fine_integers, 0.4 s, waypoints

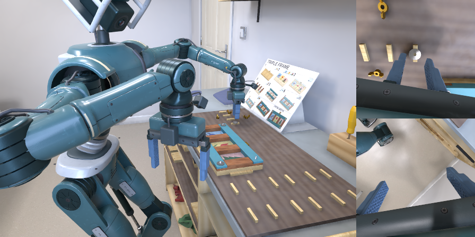R 300 -331 194, 0 0 -100, 94 -34 0, 110. L 489 370 62, 0 0 -100, 12 -99 0, 36. Base. Camera 368 -844 515, -12 92 -36, 99 12 -2
29952,-33060,19410,-25716,-17970,-35,11000,48888,36986,6168,31358,1892,-5,3568,0,0,0

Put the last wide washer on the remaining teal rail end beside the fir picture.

29952,-33056,19412,-25716,-17971,-35,11000,48832,37116,3008,31347,1906,-11,3568,0,-1,4
